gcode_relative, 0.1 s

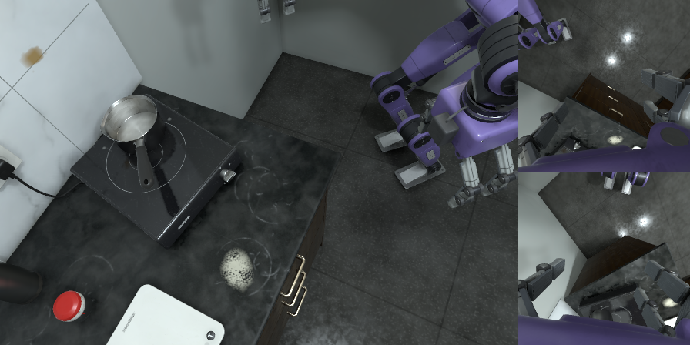R 574 -46 276, 0 0 -100, 0 100 0, 128. L 427 450 249, 0 0 -100, 0 100 0, 128. Camera 754 658 841, -4 -47 -88, -94 32 -13

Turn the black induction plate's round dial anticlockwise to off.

T2 G91 G1 X3.6 Y-2.3 Z-2.0 A-1.7 B-1.5 C-3.5 S116.0
